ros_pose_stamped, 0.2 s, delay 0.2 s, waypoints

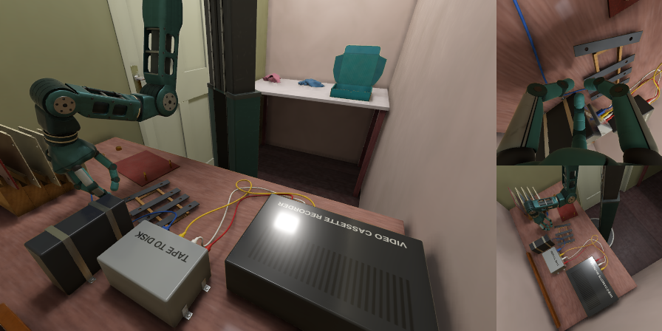R 354 187 74, -34 20 -92, -77 49 39, 19, tips 0 -18 152, 15 9 152, -16 9 152. Base. Camera 281 776 438, -45 -73 -52, -86 52 1
pose: {position: {x: 0.3545, y: 0.1866, z: 0.0737}, orientation: {x: 0.472, y: -0.858, z: -0.175, w: 0.100}}
gripper: {position: 0.0193}
thumb: {thumb_x: 0.0000, thumb_y: -0.0181, thumb_z: 0.1525}
index: {index_x: 0.0153, index_y: 0.0089, index_z: 0.1524}
middle: {middle_x: -0.0156, middle_y: 0.0090, middle_z: 0.1524}
base: {forward: 0.0000, left: 0.0000, turn_left: 0.000}

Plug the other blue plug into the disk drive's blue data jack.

pose: {position: {x: 0.3635, y: 0.1794, z: 0.0704}, orientation: {x: 0.532, y: -0.828, z: -0.127, w: 0.118}}
thumb: {thumb_x: 0.0000, thumb_y: -0.0182, thumb_z: 0.1529}
index: {index_x: 0.0158, index_y: 0.0088, index_z: 0.1530}
middle: {middle_x: -0.0158, middle_y: 0.0088, middle_z: 0.1530}
base: {forward: 0.0004, left: 0.0000, turn_left: 0.000}
